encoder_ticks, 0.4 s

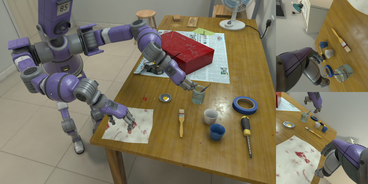R joints 134 -2 -86 39 101 -60 -14, 696 113 100, -2 4 -100, 60 80 2, 56, tips 15 13 125, 21 84 126, 4 85 125, -12 86 122. L joints 152 52 -109 77 55 -73 -5, 678 469 171, -1 81 -59, -96 16 23, 63, tips 15 -9 125, 21 -87 126, 4 -88 125, -12 -87 122. Torso joints 213. Camera 1293 -64 767, -71 32 -63, 45 89 -6
3573,2026,1074,2490,3197,1366,1888,56,15,13,125,21,84,126,4,85,125,-12,86,122,3775,2640,807,2920,2668,1218,1995,63,15,-9,125,21,-87,126,4,-88,125,-12,-87,122,213

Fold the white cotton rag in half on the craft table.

3558,2021,1073,2487,3189,1379,1886,63,15,8,125,21,85,126,4,86,125,-12,86,122,3771,2604,880,2819,2798,1157,2040,62,15,-8,124,21,-85,126,4,-86,125,-12,-86,122,213
